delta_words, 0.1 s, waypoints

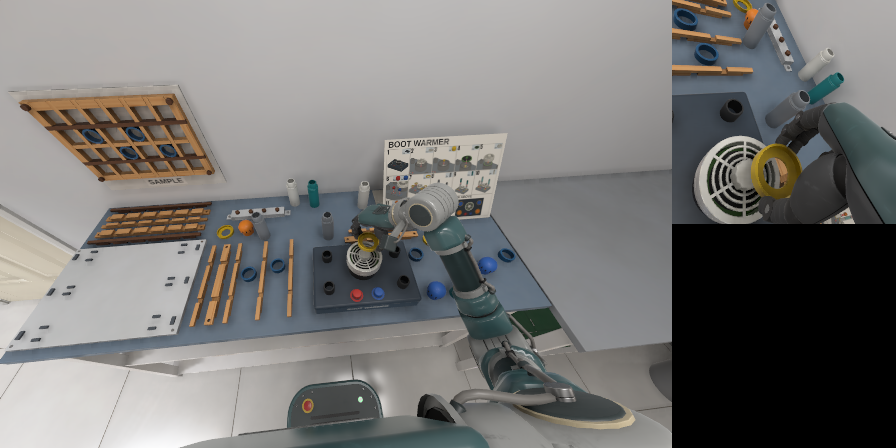R 87 496 337, 1 100 0, -74 1 67, 51, tips 15 14 124, 24 80 125, 6 80 125, -10 42 56, -22 41 51. Base. Camera 667, 0 78 62, 100 0 0

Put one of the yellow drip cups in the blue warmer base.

R left 55 down 2 away 4 ccw 2 close 15t501512499i499495500m500494499r500500500l501500500 B500499500
